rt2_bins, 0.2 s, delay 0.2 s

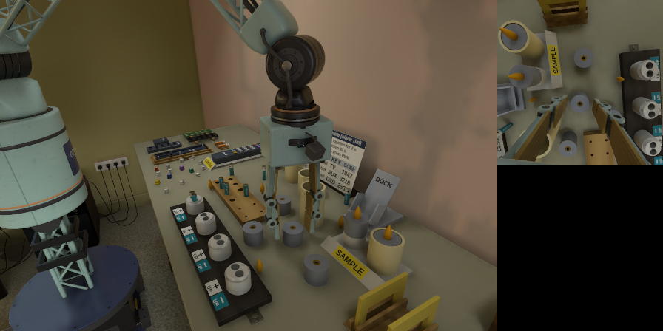R 615 -720 48, 0 1 -100, -97 25 1, 66. Base. Camera 324 -1138 430, 38 82 -42, 89 -44 -6

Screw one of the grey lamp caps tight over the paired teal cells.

0 128 128 127 128 128 128 159 128 128 128
